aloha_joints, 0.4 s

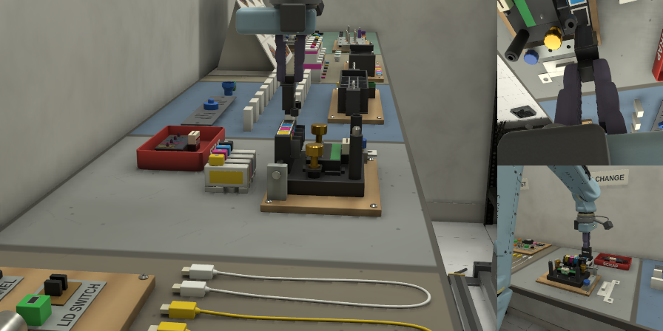R joints 6 11 2 106 -21 74 -114, 481 -29 995, 0 0 -100, 100 0 0, 11. Torso joints 399. Base. Camera 406 961 1141, 13 -95 -27, -99 -14 -1
[0.101, 0.195, 0.039, 1.850, -0.369, 1.290, -1.988, 0.16, 0.399, 0.000, 0.000, 0.000]

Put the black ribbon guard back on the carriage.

[0.027, 0.028, 0.091, 2.095, -0.332, 1.200, -1.834, 0.00, 0.399, 0.000, 0.000, 0.000]
